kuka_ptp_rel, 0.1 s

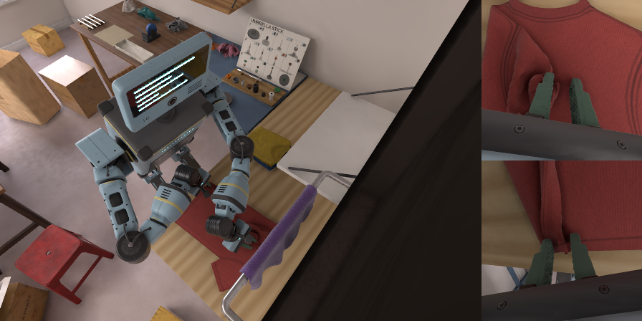R joints 108 26 -92 137 -110 75 -74, 293 -5 806, -3 33 -94, 8 -94 -34, 22. L joints 114 -14 -93 53 -125 95 -110, 612 -58 808, 39 35 -85, 10 -94 -34, 22. Torso joints 334. Base. Camera 848 -311 1854, -42 40 -81, 73 68 -4

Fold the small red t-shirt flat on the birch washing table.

R: PTP_REL {A1 -0.01, A2 0.54, A3 0.03, A4 0.22, A5 0.09, A6 -0.09, A7 -0.33}
R: GRIP(30.4)
L: PTP_REL {A1 -0.11, A2 0.41, A3 0.37, A4 0.75, A5 -0.03, A6 -0.60, A7 0.68}
L: GRIP(30.0)
